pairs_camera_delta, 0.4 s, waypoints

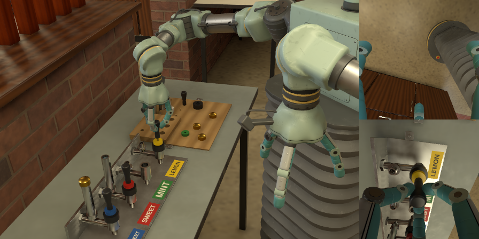R -72 18 1337, 6 86 51, 73 31 -61, 14, tips 0 -16 145, 12 6 145, -14 8 145. L 210 99 781, 7 86 51, -50 -41 76, 142, tips 0 82 147, 71 -41 147, -71 -41 147. Base. Camera 849, -6 -86 -51

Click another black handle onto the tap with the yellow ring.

R: position x=+0 y=+7 z=+4 rotation rx=+0.0 ry=-0.1 rz=+0.0 grip=+21 thumb thumb_x=+0 thumb_y=+32 thumb_z=-23 index index_x=-39 index_y=-22 index_z=-40 middle middle_x=+39 middle_y=-22 middle_z=-38 | L: position x=+1 y=+0 z=+0 rotation rx=+0.0 ry=+0.0 rz=+0.1 | base forward=+0 left=+0 turn_left=+0.0
